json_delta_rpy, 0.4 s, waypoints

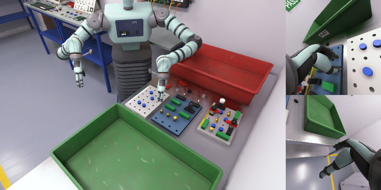R 509 -292 192, 0 0 -100, 100 0 0, 81, tips 13 -10 103, 18 89 104, 3 90 105. L 588 147 83, -1 0 -100, -99 15 1, 28, tips 13 -19 105, 20 -59 106, 6 -60 106. Base. Camera 1327 1 783, -74 4 -67, 8 100 -3

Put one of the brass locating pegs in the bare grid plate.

{"right": {"position": {"x": -0.1, "y": -0.1, "z": 0.1}, "thumb": {"thumb_x": -0.1, "thumb_y": 0.0, "thumb_z": 0.0}}, "left": {"position": {"x": 95.9, "y": 33.1, "z": -11.6}, "rotation": {"roll": 0.0, "pitch": -0.6, "yaw": -0.4}, "thumb": {"thumb_x": 0.0, "thumb_y": -0.5, "thumb_z": 0.3}, "index": {"index_x": 0.0, "index_y": 0.1, "index_z": 0.0}, "middle": {"middle_x": 0.0, "middle_y": 0.1, "middle_z": 0.0}}, "base": {"forward": -0.1, "left": 0.1, "turn_left": 0.0}}
